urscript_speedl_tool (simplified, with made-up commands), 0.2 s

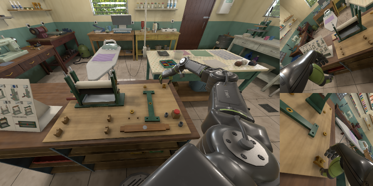R 216 471 653, 4 98 17, -98 0 22, 44, tips 15 18 124, 21 76 126, 4 76 126, -13 77 122, -28 79 109. L -456 185 16, 0 100 0, 31 0 -95, 44, tips 15 -18 124, 21 -76 126, 4 -77 125, -13 -77 122, -28 -79 109. Base. Head -33 42. Camera 528, 0 67 74, 100 0 0

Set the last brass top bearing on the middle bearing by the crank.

right: speedl(in_tool([0.018, 0.006, 0.093, 0.00, 0.00, 0.00]), a=5)
right: rq_move(138)
right: set_thumb([0.000, 0.000, 0.000])
right: set_index([0.000, 0.000, 0.000])
right: set_middle([0.000, 0.000, 0.000])
right: set_ring([0.000, 0.000, 0.000])
right: set_little([0.000, 0.000, 0.000])
left: speedl(in_tool([0.000, 0.000, 0.000, 0.00, 0.00, 0.00]), a=5)
left: rq_move(139)
left: set_thumb([0.000, 0.000, 0.000])
left: set_index([0.000, 0.000, 0.000])
left: set_middle([0.000, 0.000, 0.000])
left: set_ring([0.000, 0.000, 0.000])
left: set_little([0.000, 0.000, 0.000])
set_base([0.000, 0.000, 0.00])
set_head([0.00, 0.00])
